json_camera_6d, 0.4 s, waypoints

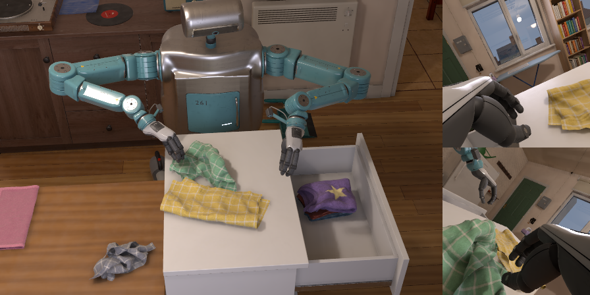R -146 30 2017, 41 85 33, 54 6 -84, 23, tips 15 28 125, 22 65 125, 4 66 125. L 196 69 1919, -28 92 27, -16 -32 93, 23, tips 15 -28 124, 21 -65 125, 4 -66 125. Base. Camera 1600, -2 -76 -65
{"right": {"position": [-0.146, 0.030, 2.017], "rotation": [0.733, -0.523, 0.434, 0.541, 0.061, -0.839], "gripper": 0.023, "thumb": [0.015, 0.028, 0.125], "index": [0.022, 0.065, 0.125], "middle": [0.004, 0.066, 0.125]}, "left": {"position": [0.196, 0.069, 1.919], "rotation": [-0.946, -0.220, -0.238, -0.160, -0.319, 0.934], "gripper": 0.023, "thumb": [0.015, -0.028, 0.124], "index": [0.021, -0.065, 0.125], "middle": [0.004, -0.066, 0.125]}, "base": [0.000, 0.000, 0.000]}

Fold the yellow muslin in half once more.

{"right": {"position": [-0.162, 0.088, 1.992], "rotation": [0.886, -0.310, 0.346, 0.371, 0.025, -0.928], "gripper": 0.030, "thumb": [0.015, 0.024, 0.125], "index": [0.022, 0.069, 0.126], "middle": [0.004, 0.069, 0.125]}, "left": {"position": [0.196, 0.069, 1.919], "rotation": [-0.946, -0.220, -0.238, -0.160, -0.319, 0.934], "gripper": 0.023, "thumb": [0.016, -0.028, 0.124], "index": [0.021, -0.065, 0.125], "middle": [0.004, -0.065, 0.125]}, "base": [0.000, 0.000, 0.000]}
